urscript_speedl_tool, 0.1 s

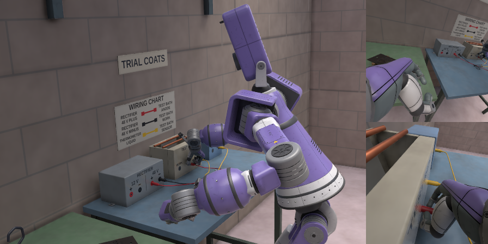R 6 744 2119, -41 90 15, 65 17 74, 3, tips 18 35 106, 18 61 107, 7 46 63, -10 43 56. L -28 606 1235, 36 71 61, 86 0 -51, 13, tips 18 -27 106, 18 -66 108, 6 -44 74, -10 -40 66. Base. Camera 784, -1 23 97, 100 5 0

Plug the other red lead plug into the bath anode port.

speedl(in_tool([0.000, 0.000, 0.000, 0.00, 0.00, 0.00]), a=5) # right
rq_move(240) # right
set_thumb([-0.004, -0.011, 0.006]) # right
set_index([-0.003, 0.020, -0.001]) # right
set_middle([0.000, 0.000, 0.000]) # right
set_ring([0.000, 0.000, 0.000]) # right
speedl(in_tool([0.000, 0.000, 0.000, 0.00, 0.00, 0.00]), a=5) # left
rq_move(221) # left
set_thumb([0.000, 0.000, 0.000]) # left
set_index([0.000, 0.000, 0.000]) # left
set_middle([0.000, 0.000, 0.000]) # left
set_ring([0.000, 0.000, 0.000]) # left
set_base([0.000, 0.000, 0.00])
